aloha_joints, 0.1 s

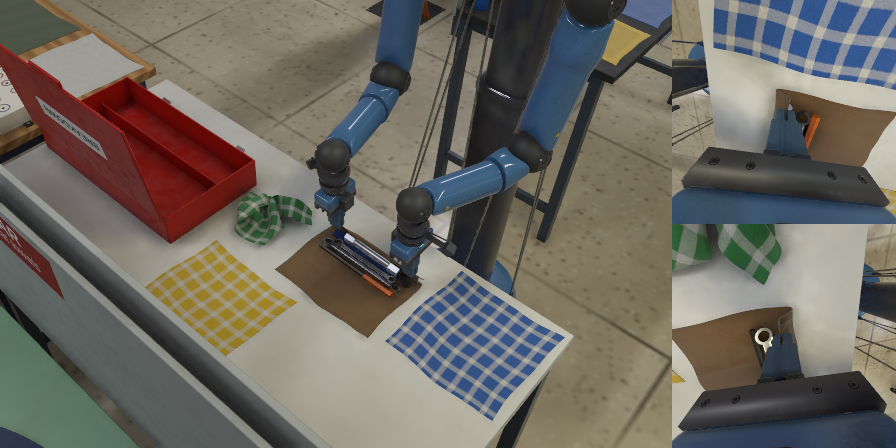R joints -16 4 91 2 -101 -74, 426 -109 62, -10 0 -99, -99 -1 10, 2. L joints -15 4 92 1 -101 -74, 424 117 63, -10 0 -99, 99 0 -10, 2. Torso joints 828. Base. Camera 1336 678 1305, -52 -45 -72, -68 74 3
[-0.265, 0.062, 1.605, 0.024, -1.764, -1.298, 0.03, -0.282, 0.074, 1.588, 0.029, -1.760, -1.295, 0.02, 0.828, 0.000, 0.000, 0.000]

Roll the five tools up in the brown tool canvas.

[-0.248, 0.129, 1.506, 0.039, -1.800, -1.313, 0.03, -0.270, 0.138, 1.493, 0.040, -1.798, -1.306, 0.00, 0.828, 0.000, 0.000, 0.000]
